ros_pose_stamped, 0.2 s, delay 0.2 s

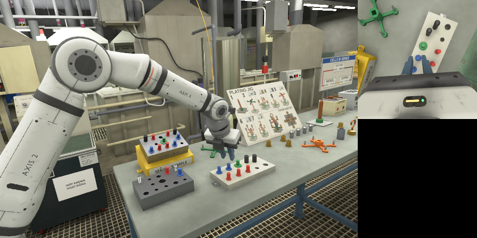R 712 -121 79, 41 7 -91, 15 -99 -1, 23. Base. Camera 139 -493 415, 66 71 -26, 71 -70 -9
pose: {position: {x: 0.7120, y: -0.1206, z: 0.0793}, orientation: {x: -0.974, y: -0.072, z: -0.213, w: 0.020}}
gripper: {position: 0.0229}
base: {forward: 0.0000, left: 0.0000, turn_left: 0.000}

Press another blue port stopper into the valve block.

pose: {position: {x: 0.7142, y: -0.1213, z: 0.0758}, orientation: {x: -0.974, y: -0.073, z: -0.215, w: 0.018}}
base: {forward: -0.0001, left: 0.0000, turn_left: 0.000}
